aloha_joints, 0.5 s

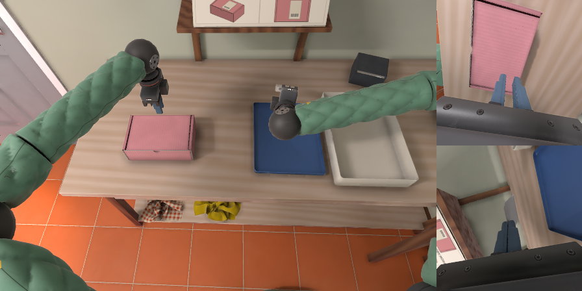R joints 116 45 -113 127 40 -101 21, 762 -238 167, 78 -49 -40, -33 22 -92, 0. L joints 118 35 -111 89 112 -86 -61, 849 174 168, 0 0 -100, 94 -34 0, 14. Torso joints 451. Base. Camera 245 154 856, 50 -14 -86, -33 -94 -3
[2.055, 0.619, -1.944, 1.560, 1.955, -1.497, -1.066, 0.13, 2.033, 0.785, -1.979, 2.212, 0.696, -1.759, 0.375, 0.00, 0.451, 0.000, 0.000, 0.000]

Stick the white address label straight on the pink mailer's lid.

[2.056, 0.619, -1.943, 1.560, 1.955, -1.498, -1.066, 0.13, 2.000, 0.559, -1.934, 2.167, 0.730, -1.851, 0.474, 0.00, 0.450, 0.000, 0.000, 0.000]
